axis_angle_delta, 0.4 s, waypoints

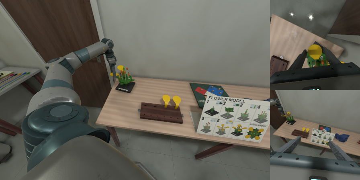R 352 -358 1479, 63 46 -62, 60 -80 2, 128. L 532 650 1039, 0 -2 -100, 42 91 -2, 76. Base. Head 39 44. Camera 117 53 1515, 55 45 -70, 63 -77 0

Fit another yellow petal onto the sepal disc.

right position: 0.0 0.0 0.0; rotation: 0.03 -1.00 0.03 0.1
left position: 0.0 0.1 2.0; rotation: -0.59 -0.81 -0.03 0.3
base: 0.0 0.0 0.0
